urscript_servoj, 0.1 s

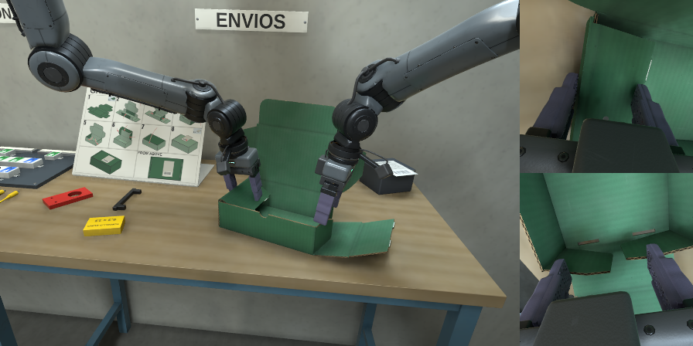R joints 42 47 -86 97 -53 -28 38, 338 -203 84, -1 15 -99, 100 -3 -1, 82. L joints 19 20 -64 87 -34 -60 99, 366 14 62, 24 -12 -96, -1 -99 13, 59. Torso joints 718. Base. Camera -318 -326 435, 84 37 -38, 42 -91 3
servoj([0.7309, 0.8121, -1.4992, 1.6980, -0.9337, -0.4839, 0.6682]) # right
rq_move(33) # right
servoj([0.3321, 0.3464, -1.1170, 1.5243, -0.5993, -1.0544, 1.7213]) # left
rq_move(96) # left
set_torso([0.718])
set_base([0.000, 0.000, 0.0000])

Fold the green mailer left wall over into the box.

servoj([0.7280, 0.7913, -1.5034, 1.6568, -0.9316, -0.4681, 0.6560]) # right
rq_move(28) # right
servoj([0.3370, 0.3445, -1.1401, 1.4987, -0.5654, -1.0384, 1.7070]) # left
rq_move(98) # left
set_torso([0.717])
set_base([0.000, 0.000, -0.0001])
